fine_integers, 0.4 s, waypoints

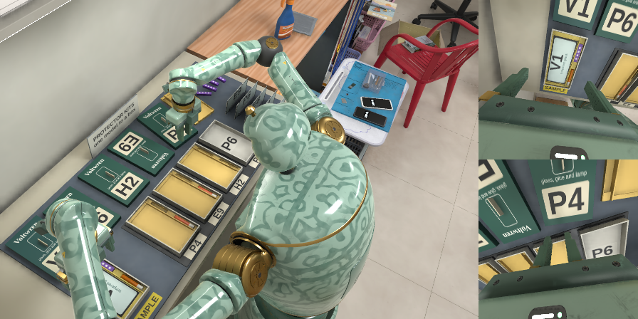R 532 -108 897, -4 2 -100, -10 -99 -1, 25. L 432 402 978, -1 0 -100, 0 -100 0, 110. Base. Camera 31 617 1898, 24 -58 -78, -86 -50 11
53177,-10758,89717,-31221,1620,679,2547,43212,40166,97782,-31368,-5,145,11000,0,0,0

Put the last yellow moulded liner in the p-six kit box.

60579,-23585,88360,-31235,2753,-5,2547,43206,40170,97787,-31359,-5,147,11000,18,20,-1
